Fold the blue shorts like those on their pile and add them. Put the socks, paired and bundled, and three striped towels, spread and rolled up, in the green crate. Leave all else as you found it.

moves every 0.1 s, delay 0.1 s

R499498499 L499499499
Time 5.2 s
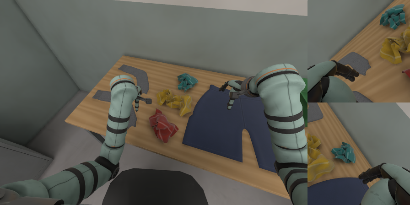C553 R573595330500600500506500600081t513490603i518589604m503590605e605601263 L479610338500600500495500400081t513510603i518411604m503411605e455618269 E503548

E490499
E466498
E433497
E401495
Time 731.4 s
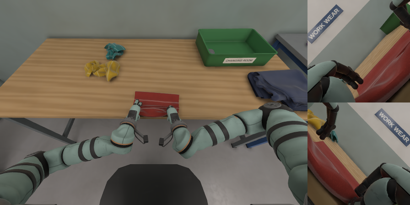C557 R516628320493584554488445583001t510530606i514542605m504543605e592583291 L481626323508584554488554417045t512489604i518432606m503432605e402609260 E500548

hold
hold
L500499498t500495500i500506499m500505500
L500500497
L500500497t500495500m500505500
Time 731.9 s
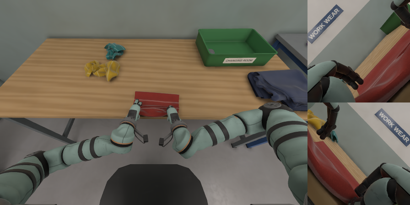C557 R516628320493584554488445583001t510530606i514542605m504543605e593583291 L481626323508584554488554417043t513489604i518433606m503433605e402609260 E500548

L499500497t500496500i500505500m500505500
L499500497t500496500m500505500
L500501497i500504500m500505500
L500501497t500497500i500504500m500505500e500499502
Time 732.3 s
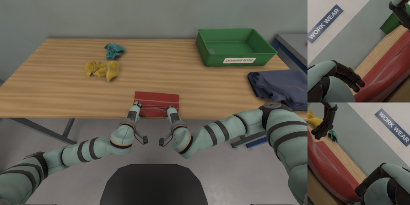C557 R516628320493584554488445583001t510530606i514542605m504543605e593583291 L480626322508584554488555417030t513483604i518441605m503440605e402610259 E500548

L500500497t500496500i500504500m500505500
L500500497i500504500m500505500
Lt500496500i500504500m500505500
L499500497t500496500i500504500m500505500
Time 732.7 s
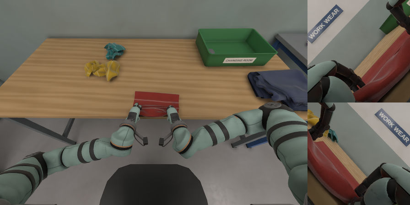C557 R516628320493584554488445583001t510530606i514542605m504543605e593583291 L480627321508584554488555417021t513479604i518446605m503446605e402609259 E500548

L499500497t500496500i500504500m500505500
L500500497t500496500i500504500m500505500
L500500497500499500500t500496500i500504500m500505500
L500500497t500496500i500504500m500505500
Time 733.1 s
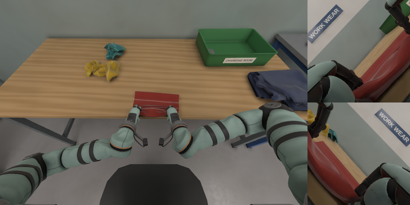C557 R516628320493584554488445583001t510530606i514542605m504543605e593583291 L480628320507584554488554417012t513475604i518450605m503452605e401610258 E500548

L500500497t500496500i500505500m500505500
Lt500495500i500505500m500505500
Lt500495500i500505500m500506500
Lt500495500i499505500m500506500
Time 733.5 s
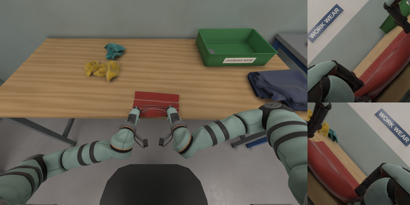C557 R516628320493584554488445583001t510530606i514542605m504543605e593583291 L480628319507584554489554417003t513472605i518455606m503457606e402610257 E500548

Lt500493500i499506499m500505499
Lt500495499i499503499m500503498
Lt501487496i499508497m501506497
Lt501481493i499512495m501507496
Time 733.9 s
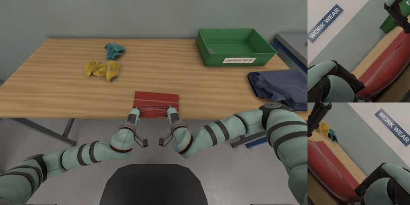C557 R516628320493584554488445583001t510530606i514542605m504543605e592583291 L480628319507584554489554417003t513473606i518456606m503459606e402610257 E500548

Lt501478493i499513495m501509496
Lt501478493
hold
Lt502477492i497512495
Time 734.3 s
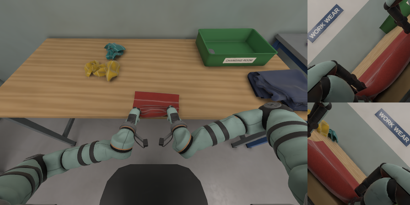C557 R516628320493584554488445583001t510530606i514542605m504543605e592583291 L480628319507584554489554417001t513473606i520459605m502460606e402610257 E500548

hold
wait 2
R500493502 L500493503i495509496
R500486504 L499487506
R501480507 L499480510500501499500e499493512
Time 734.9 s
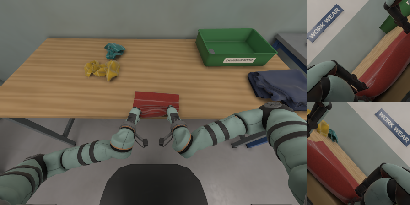C557 R516627321493584554488445583001t510530606i514542605m504543605e593582291 L480627320507584554489554417001t513474606i520460605m502460606e402610258 E500548

R501476510 L499476512i500511495e500492515
R500474512 L499475514e502493515
R500475513 L500475515e503493516
R500475515 L500475516501500500500i502510496
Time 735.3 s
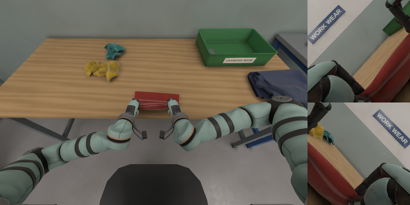C557 R516618325493584554488445583001t510530606i514542605m504543605e594576294 L480618325508584554489554417000t512473606i514460604m502461606e402608263 E500548

R501476516501501501500e502479507 L500476516502500500500
R500477517 L500476517
R500477518502500500500 L499476518
R500477518 L499477517501500500500
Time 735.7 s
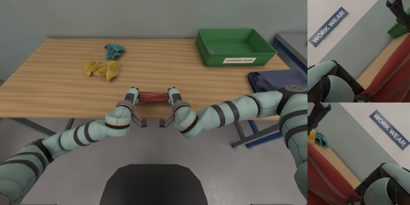C557 R516609331492583555489445583001t510530606i514542605m504543605e595567296 L480609332508583555489556418000t512473606i514460605m502461606e404604270 E500548

R500477518 L500478517502500500500e502488517
R501478518501500500500 L500478518e502486518
R500477518502500500500 L499477518e502487516
R500477518502500500500 L500478518502500500500e503487515
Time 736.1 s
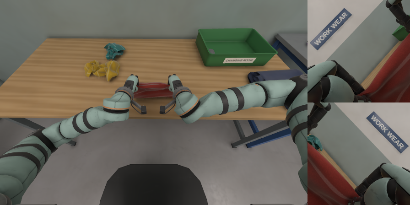C557 R516598341492582556489443582001t510530606i514542605m504543605e596559298 L480598341508582556489557418000t512473606i515460605m502461606e405600277 E500548

R501478518502500500500 L500478518
R501478518502500501500e500482502 L500478518502500499500
R500478519502500500500 L500478518503500499500
R500478519502500500500 L499478519
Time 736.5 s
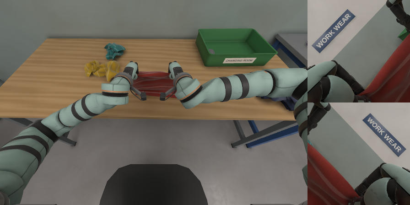C557 R516590349492581558489442580001t510530606i514542605m504543605e596551299 L480591349508581557489558419000t512473606i515460605m502461606e407594284 E500548

R500480518502500500500 L499479519502500500500
R501484514502500500500 L500483514502500500500
R501488509 L500488509e500490507
R500492504 L500493504501500500500
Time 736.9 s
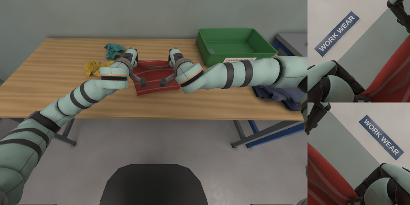C557 R517581358492579560489439579001t510530606i514542605m504543605e595546299 L480581358509579560489561421000t512473606i515460605m502461606e409589288 E500548

R500497500501500500500
hold
hold
hold
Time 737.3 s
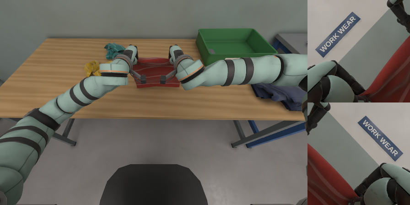C557 R516580359492579561489438578001t510530606i514542605m504543605e595545299 L480580359509579561489561422000t512473606i515460605m502461606e409588290 E500548

R500498499
hold
hold
hold
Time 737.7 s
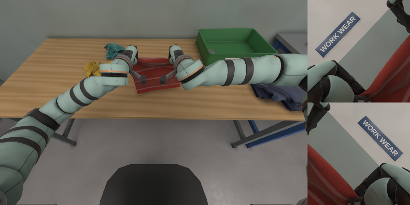C557 R516580359492579561489439578001t510530606i514542605m504543605e595545299 L480580359509579561489561422000t512473606i515460605m502461606e408588290 E500548

hold
hold
hold
hold
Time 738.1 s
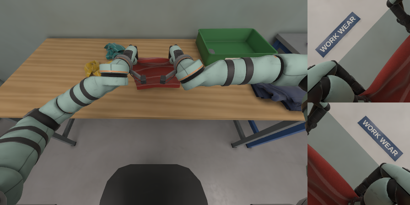C557 R516580359492579561489438578001t510530606i514542605m504543605e595545299 L480580359509579561489561422000t512473606i515460605m502461606e408588290 E500548

hold
hold
hold
hold
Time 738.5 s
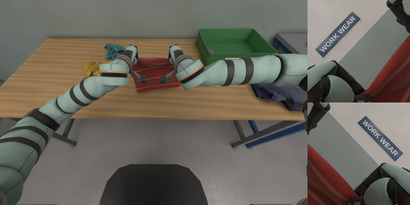C557 R516580359492579561489438578001t510530606i514542605m504543605e595545299 L480580359509579561489561422000t512473606i515460605m502461606e408588290 E500548

hold
hold
hold
hold
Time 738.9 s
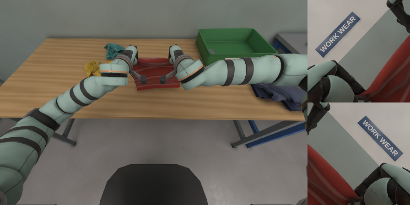C557 R516580359492579561489438578001t510530606i514542605m504543605e595545299 L480580359509579561489561422000t512473606i515460605m502461606e408588290 E500548

hold
hold
hold
hold
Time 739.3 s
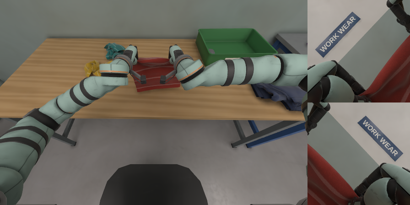C557 R516580359492579561489439578001t510530606i514542605m504543605e595545299 L480580359509579561489561422000t512473606i515460605m502461606e408588290 E500548

hold
hold
R500502494499500500500 L499502494499500500500
R500506488498500500500e500501500 L499506488498500500500
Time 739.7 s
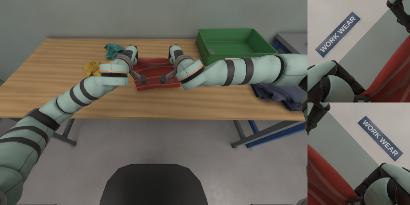C557 R516580359492579561489439578001t510530606i514542605m504543605e595545299 L480580359509579561489561422000t512473606i515460605m502461606e408588290 E500548

R500509483497500500500 L500509483498500501500
R500511480496500500500 L500512480497500501500
R500513479496500499500 L500513479496500501500
R500514479496499499500 L500514479495500501500e498509491
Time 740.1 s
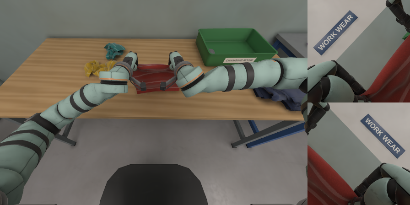C557 R516584353492581557489442581001t510529606i514542605m504543605e596547299 L480584353508581558489558420000t512473606i515460605m502461606e408592286 E500548

R500515480495500499500 L499514479495500501500e498508491
R500515480494500499500 L499515480494500501500e499509491
R499515480494500499500 L500516480494500501500e501510491
R500516480494500499500 L500515480494500501500
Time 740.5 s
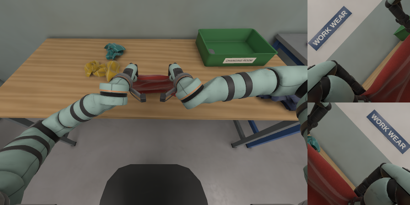C557 R516592344492586551488448585001t510529606i514542605m504543605e596551299 L480592344507586551488552415000t512473606i515460605m502461606e408596282 E500548

R500516480494500499500 L500515481494500501500
R500515481494500499500e498505501 L500516481494500501500
R500516481493500499500 L500516481493500501500
R500516481492500499500 L500516481493500501500
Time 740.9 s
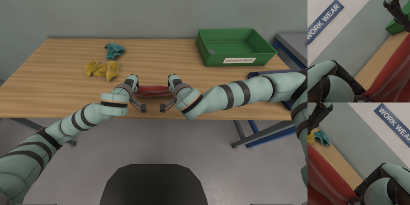C557 R516599335493590543487456589001t510529606i514542605m504543605e595555299 L480599335506590544487544411000t512473606i515460605m502461606e408601277 E500548

R500516481492500499500 L500516482492500501500
R500516482491500498500 L500516482490500502500e503507492
R500516482490500498500 L500516482490500502500e503507492
R500516482490500499500 L500516482490500501500e504508491
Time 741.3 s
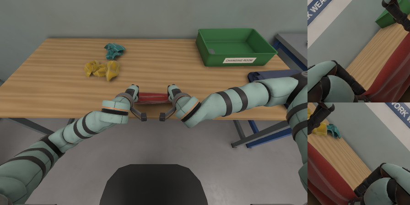C557 R516607327495595532487468594001t510529606i514542605m504543605e594559299 L480607327504595532487532406000t512473606i515460605m502461606e410606273 E500548

R500517483489500499500 L500517483489500501500
R500517484489500498500 L500518484489500502500
R500518486487500498500 L500518485487500502500
R500517488485500498500 L500517488485500502500
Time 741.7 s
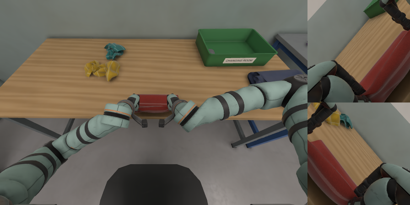C557 R516616319497599516486484598000t510529606i514542605m504543605e594562299 L480616320502599516486517402000t512473606i515460605m502461606e412610268 E500548

R500512494484500498500 L500512494484500502500
R500506500484500499500e499489503 L499506500484500501500e513501507
R500502504484500500500 L499503504484500501500e512498511
R500501505484500500500 L500501505484500501500e513496513
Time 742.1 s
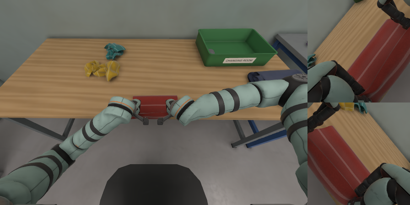C557 R516622316500600493486507599000t510529606i514542605m504543605e593560300 L480622316500600493486493401000t512473606i515460605m502461606e417612268 E500548

R500500506484500499500 L500500506484499500500e511493516
R500500507483500500500 L500501506484499500500e502487521
R500500508483500500500 L499501507484500500500e495480525
R500500508484500500500 L499501508484500500500e492476526
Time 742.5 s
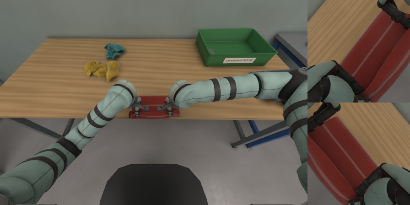C557 R516623318500595468487532594000t510529606i514542605m504543605e592557301 L480623318500595468487468406000t512473606i515460605m502461606e421609275 E500548

R500501508484500500500 L499501508484500500500e494476524
R500502508484500500500 L499501507484499500500
R500503507484500501500 L499502507484499499500
R501503507485500501500 L500503507484500499500
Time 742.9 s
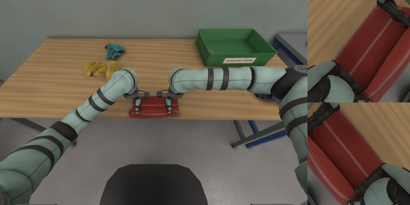C557 R516624321500583445487555583000t510529606i514542605m504543605e588557302 L480624321499584445487446417000t512473606i515460605m502461606e419599285 E500548

R501504507485500500500 L500504507484500499500
R500505506485500500500 L499505506485500499500
R500505504488500500500 L499504505489500500500
R500503503492500500500 L499502503493500500500
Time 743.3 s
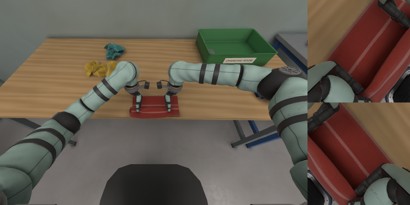C557 R516626324500568427486573567000t510529606i514542605m504543605e582560304 L480626323500568426486427433000t512473606i515460604m502461606e422594290 E500548

R500501500496500500500 L500501500496500500500
R501499499 L500499499
hold
hold
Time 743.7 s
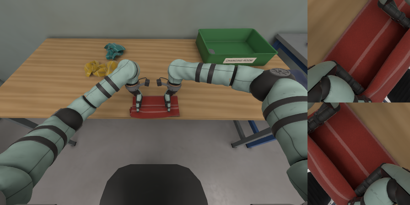C557 R516627324500562421486578561000t510529606i514542605m504543605e580561304 L480627324500562421487422439000t512473606i515460604m502461606e424592292 E500548

hold
hold
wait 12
R501497497508500500500t504519493i502490496m500497498 L499496497508500500500t502480493i502508496m502503497
R502496496515500500500t503505497i503502500m500507500 L499494495516500500500t501493497i503496501m501492500e487505493
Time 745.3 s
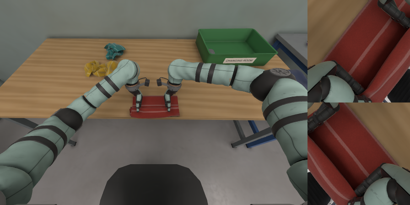C557 R516627324500563423486577563000t510529606i514542605m504543605e580561304 L480627324500563423487423437000t512473606i515460605m502461606e424592292 E500548

R502497496517500500500t502490499i503518501m500517500 L500495496518500500500t500508499i502480502m500480501e489507491
R501498499517500499500t502484499i502524501m500520500 L500497498517501500500t500514499i501475501m500476500e495511490
R500498501516500500500t501482499i501524498m500517500 L500499500515501501500t499517499i500477499m501481499
R499498501515499500500t500489500i500513499 L501500501515500501500t500510500i500488499m501489499
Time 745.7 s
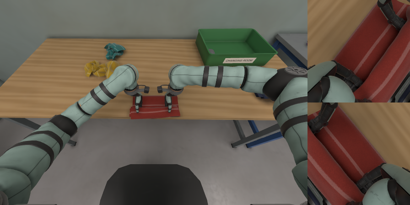C557 R517627325500581441487558580027t513520605i518558606m504560605e586558303 L480626324499581442486443419027t513481605i517441606m503441606e419596288 E500548

R499498501514499499500t500496500 L501499501514500500500i500496499
R499498500514500500500 L500499501513500500500t500501500
R499498500513500500500i500499500 L500499501513500500500e501511489
R500498501512500500500 L501499500512500500500
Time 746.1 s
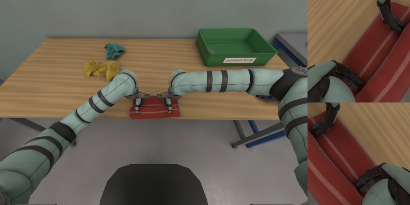C557 R517627326501592460486539591041t513513605i517566606m504566605e589558301 L480627326499592460487461409040t513487605i517434605m504434605e418600283 E500548

R500499501511500500500 L501499500511500500500
R499500501510500500500 L501499501510501501500
R499500501509500499500 L500500501509501501500
R499500501508500499500 L500500501508500500500
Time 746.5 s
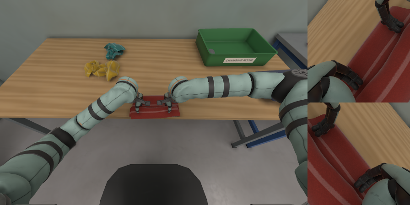C557 R516627327501597476486524596041t513513605i518566605m504566605e590559301 L480627327498597476486476404040t513487605i517434605m504434605e417604279 E500548

R500500501507500500500 L500500501508500500500
R500500501506500500500 L500500501506500500500
R500500500504500500500 L501499500504500500500
hold
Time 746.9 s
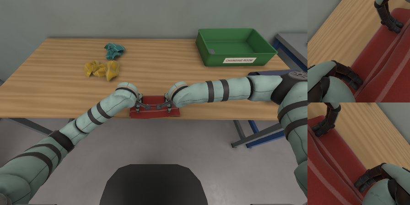C557 R516628329502599485487515598041t513513605i518566605m504566605e590560301 L480628328498599486486486402040t513487605i517434605m504434605e416605277 E500548

L500499499
hold
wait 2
L500494500501500500500t500504500i500496500m500496500
L500490501502500500500
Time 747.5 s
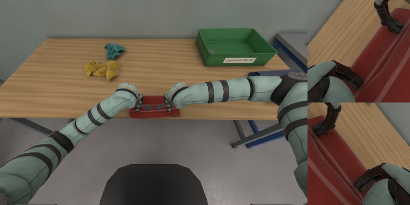C557 R516628329501599486487514598041t513513605i518566605m504566605e590561300 L480628328498599487486487402040t513487605i517434605m504434605e416605277 E500548

L501485501503500499500
L501483500505500499500
L501486496510500499500
L500490492514500498500
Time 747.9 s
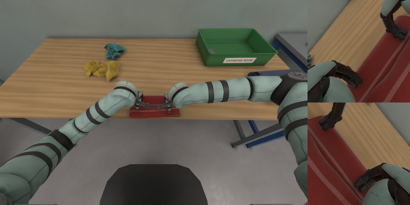C557 R516628329501599486487514598041t513513605i518566605m504566605e590561300 L481623329499600492486492401048t512491605i517430605m504431605e416605278 E500548

L500493486515500498500
L500496481515500498500
L499497480515500498500
L500498480514500498500
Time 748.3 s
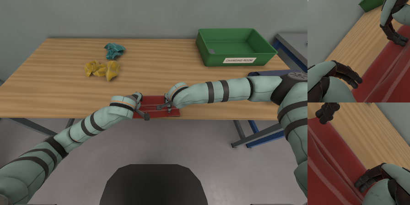C557 R516628329501599486486514598041t513513605i518566605m504566605e590561300 L481620326502599511486511402048t512491605i517430605m504431605e411607271 E500548

L500500482515500498500
L500502485515500498500
L499507489514500498500e486498489
L499514492512500498500e487497491
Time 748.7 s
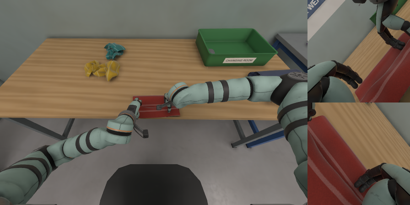C557 R516628329501599486486514598041t513513605i518566605m504566605e590561301 L481620318505593536487536408048t512491605i517430605m504431605e406609264 E500548

L500517494510500498500e491498492
L500516496508500499500e494499494
L500513497506500499500e496499496
L500509498504500499500
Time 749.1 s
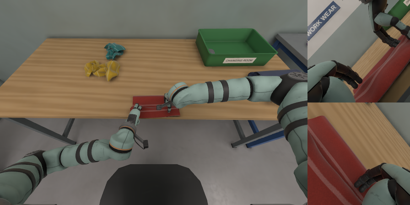C557 R516628329501599486486514598041t513513605i518566605m504566605e590561301 L481627316507586550488551415048t512491605i517430605m504431605e402609260 E500548

hold
L500500499
L500499499
hold
hold
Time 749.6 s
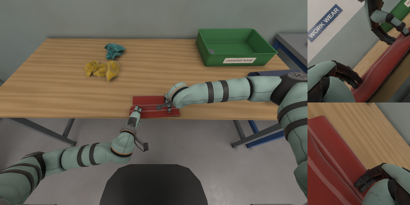C557 R516628329501599486487514598041t513513605i518566605m504566605e590561301 L481630316508584553489554416048t512491605i517430605m504431605e401609259 E500548

L500498502501500500500
L500498506
L500499507
L500498506
L500497505
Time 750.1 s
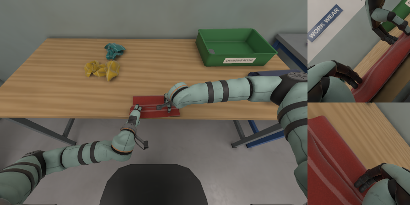C557 R516628329501599486487514598041t513513605i518566605m504566605e590561301 L481630318508584554489554417048t512491605i517430605m504431605e401608260 E500548

L500496504501500501500
L500494502
L500492501500500500500
L500492502
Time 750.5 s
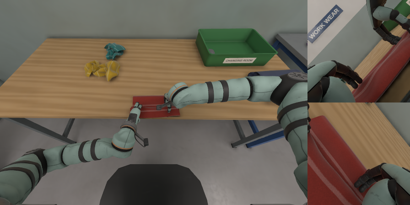C557 R516628329501599486487514598041t513513605i518566605m504566605e590561301 L481629320507584555488555417048t512491605i517430605m504431605e401608261 E500548

L500493503
L501494504
L500495505
L500497506e499495508
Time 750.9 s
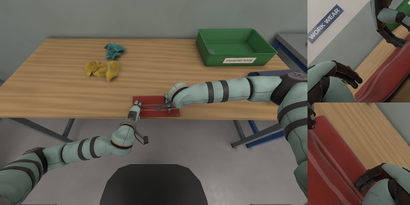C557 R516628329501599486487514598041t513513605i518566605m504566605e590561301 L481626322507584554488555417048t512491605i517430605m504431605e402608263 E500548

L500498506
hold
L500498500
hold
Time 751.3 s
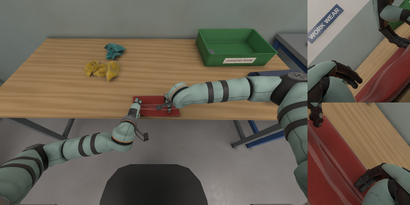C557 R516628329501599486487514598041t513513605i518566605m504566605e590561300 L481625324507584554488555417048t512491605i517430605m504431605e402606265 E500548

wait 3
L500499499t500494500i500505500m500505500
L500500498
L500501497i500505500m500505500
L500501496t500495500i500505500m500505500
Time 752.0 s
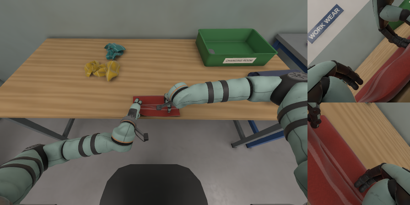C557 R516628329501599486487514598041t513513605i518566605m504566605e590561300 L481626324507584554488555417040t513487605i517434605m504435605e401606265 E500548

L500500496t500496500i500505500m500505500
L500500497t500496500i500505500m500505500
L499500497t500496500i500504500m500505500
L499500497t500496500i500504500m500505500
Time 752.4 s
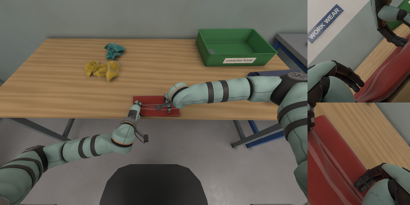C557 R516628329501599486487514598041t513513605i518566605m504566605e590561301 L480626323507584554488555417030t513482605i517440605m504440605e401607264 E500548

L500501497t500495500i500504500m500505500
L500501497t500495500i500504500m500505500
L500500497t500495500i500504500m500505500
L500500497t500495500i500504500m500505500
